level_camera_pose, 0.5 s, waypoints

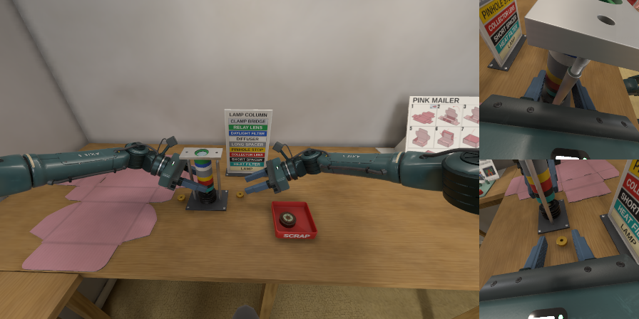R 31 392 435, -89 45 3, 3 0 100, 46. L -110 368 420, 89 46 -2, -2 1 -100, 47. Base. Camera 450, 0 56 83, 100 0 0
R508598359411545503503500600046 L473592355589546498498501400047 B500500500

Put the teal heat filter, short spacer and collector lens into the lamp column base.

L473597355589546498498501400036
